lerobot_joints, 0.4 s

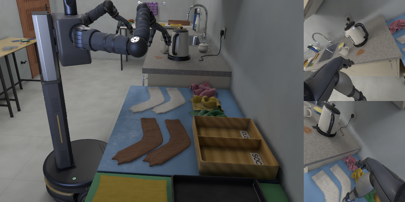R joints 86 58 -58 121 70 -96 56, 497 -235 344, 0 0 -100, 100 0 0, 96, tips 15 -12 123, 21 106 124, 4 106 125, -13 107 122, -28 104 102. L joints 87 61 -59 134 73 -99 66, 438 218 330, 0 0 -100, -100 0 0, 96, tips 15 12 123, 21 -106 124, 4 -106 125, -13 -107 122, -28 -104 102. Torso joints 687. Base. Camera -159 -1539 670, 39 81 -43, 91 -42 2
{"right_j1.pos": 85.7, "right_j2.pos": 58.1, "right_j3.pos": -58.2, "right_j4.pos": 121.3, "right_j5.pos": 70.0, "right_j6.pos": -96.4, "right_j7.pos": 56.1, "right_grip.pos": 100, "right_thumb_x.pos": 14.9, "right_thumb_y.pos": -12.1, "right_thumb_z.pos": 123.1, "right_index_x.pos": 21.1, "right_index_y.pos": 105.6, "right_index_z.pos": 124.2, "right_middle_x.pos": 3.9, "right_middle_y.pos": 106.3, "right_middle_z.pos": 125.3, "right_ring_x.pos": -12.5, "right_ring_y.pos": 106.7, "right_ring_z.pos": 121.6, "right_little_x.pos": -28.1, "right_little_y.pos": 104.4, "right_little_z.pos": 102.2, "left_j1.pos": 87.0, "left_j2.pos": 61.2, "left_j3.pos": -59.2, "left_j4.pos": 133.6, "left_j5.pos": 73.1, "left_j6.pos": -98.5, "left_j7.pos": 66.1, "left_grip.pos": 100, "left_thumb_x.pos": 15.1, "left_thumb_y.pos": 12.0, "left_thumb_z.pos": 123.1, "left_index_x.pos": 21.1, "left_index_y.pos": -105.7, "left_index_z.pos": 124.2, "left_middle_x.pos": 4.0, "left_middle_y.pos": -106.2, "left_middle_z.pos": 125.3, "left_ring_x.pos": -12.5, "left_ring_y.pos": -106.9, "left_ring_z.pos": 121.5, "left_little_x.pos": -28.1, "left_little_y.pos": -104.4, "left_little_z.pos": 102.2, "t1.pos": 686.8, "forward.pos": 0.0, "left.pos": 0.0, "turn_left.pos": 0.0}

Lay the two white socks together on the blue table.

{"right_j1.pos": 85.8, "right_j2.pos": 58.0, "right_j3.pos": -58.2, "right_j4.pos": 121.3, "right_j5.pos": 70.0, "right_j6.pos": -96.5, "right_j7.pos": 56.2, "right_grip.pos": 100, "right_thumb_x.pos": 14.9, "right_thumb_y.pos": -12.0, "right_thumb_z.pos": 123.1, "right_index_x.pos": 21.1, "right_index_y.pos": 105.6, "right_index_z.pos": 124.3, "right_middle_x.pos": 3.9, "right_middle_y.pos": 106.3, "right_middle_z.pos": 125.3, "right_ring_x.pos": -12.6, "right_ring_y.pos": 106.7, "right_ring_z.pos": 121.6, "right_little_x.pos": -28.1, "right_little_y.pos": 104.3, "right_little_z.pos": 102.2, "left_j1.pos": 87.0, "left_j2.pos": 61.3, "left_j3.pos": -59.2, "left_j4.pos": 133.7, "left_j5.pos": 73.1, "left_j6.pos": -98.4, "left_j7.pos": 66.0, "left_grip.pos": 100, "left_thumb_x.pos": 15.1, "left_thumb_y.pos": 12.0, "left_thumb_z.pos": 123.1, "left_index_x.pos": 21.1, "left_index_y.pos": -105.7, "left_index_z.pos": 124.2, "left_middle_x.pos": 4.0, "left_middle_y.pos": -106.2, "left_middle_z.pos": 125.3, "left_ring_x.pos": -12.5, "left_ring_y.pos": -106.9, "left_ring_z.pos": 121.5, "left_little_x.pos": -28.1, "left_little_y.pos": -104.4, "left_little_z.pos": 102.2, "t1.pos": 686.8, "forward.pos": 10.8, "left.pos": -1.1, "turn_left.pos": -11.6}
